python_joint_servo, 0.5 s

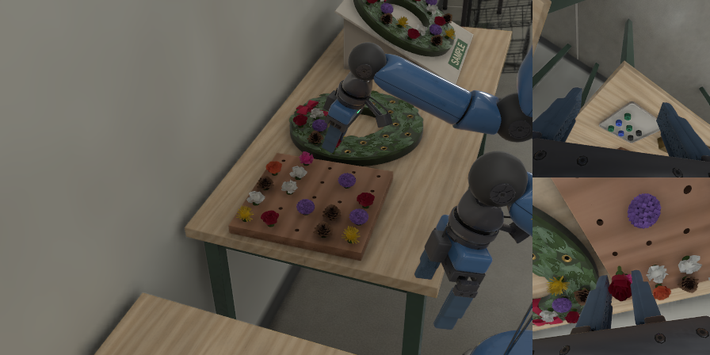R joints 18 10 106 -6 -97 16, 526 -383 849, 29 -20 -94, 58 82 0, 27. L joints -14 1 127 -4 -110 12, 454 136 887, 30 0 -95, 0 100 0, 94. Torso joints 636. Base. Camera 716 800 1618, -2 -81 -58, -99 8 -7
right.servo_j([0.313, 0.180, 1.855, -0.099, -1.695, 0.272])
right.gripper.move(0.027)
left.servo_j([-0.251, 0.013, 2.208, -0.078, -1.925, 0.214])
left.gripper.move(0.094)
torso.move(0.636)
base.move(0.000, 0.000, 0.000)

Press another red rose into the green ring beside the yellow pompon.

right.servo_j([0.506, 0.139, 1.867, -0.067, -1.659, 0.191])
right.gripper.move(0.025)
